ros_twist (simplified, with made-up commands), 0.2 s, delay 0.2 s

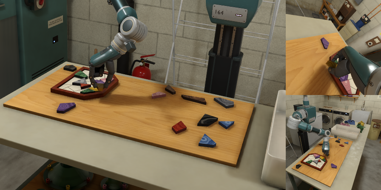R 541 -310 75, -1 -1 -100, 50 -87 1, 10, tips 15 30 124, 15 65 125, 7 44 68, -10 41 60, -21 40 55. Base. Camera 1686 278 656, -85 -32 -43, -38 92 7

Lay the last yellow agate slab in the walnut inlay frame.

twist: {linear: {x: 0.003, y: -0.196, z: -0.012}, angular: {x: 0.01, y: -0.02, z: 1.27}}
gripper: {position: 0.000}
thumb: {thumb_x: 0.000, thumb_y: 0.000, thumb_z: 0.000}
index: {index_x: 0.000, index_y: 0.000, index_z: 0.000}
middle: {middle_x: 0.000, middle_y: 0.000, middle_z: 0.000}
ring: {ring_x: 0.000, ring_y: 0.000, ring_z: 0.000}
little: {little_x: 0.000, little_y: 0.000, little_z: 0.000}
cmd_vel: {linear: {x: 0.000, y: 0.000}, angular: {z: 0.00}}
